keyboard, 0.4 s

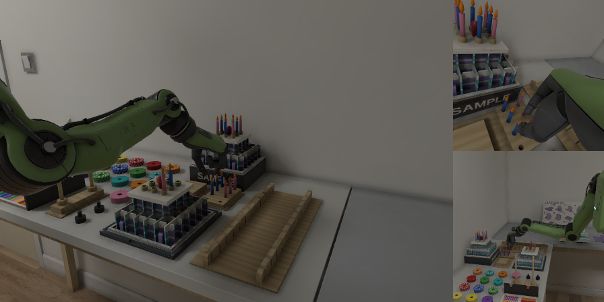R -42 285 758, 1 96 27, 97 -8 24, 6, tips 15 32 124, 16 62 125, 7 44 74, -10 40 66. Base. Camera 367, 0 29 96, 100 0 0

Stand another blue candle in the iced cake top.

> d3 f37 w6 q2
